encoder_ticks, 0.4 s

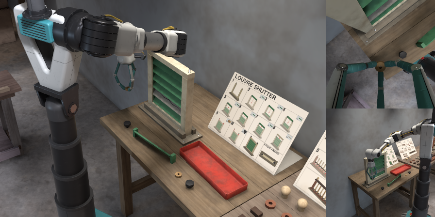R joints 68 14 -98 92 68 -79 -98, 515 65 161, -1 0 -100, -100 0 1, 20, tips 0 -17 198, 15 8 198, -13 8 198. Torso joints 514. Base. Camera -870 -965 1206, 71 42 -56, 52 -86 0
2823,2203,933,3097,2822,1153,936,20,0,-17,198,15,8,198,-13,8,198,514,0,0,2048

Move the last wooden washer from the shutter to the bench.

2728,2139,887,2922,2759,1261,878,5,0,1,193,-4,-7,190,4,-8,190,514,0,0,2048
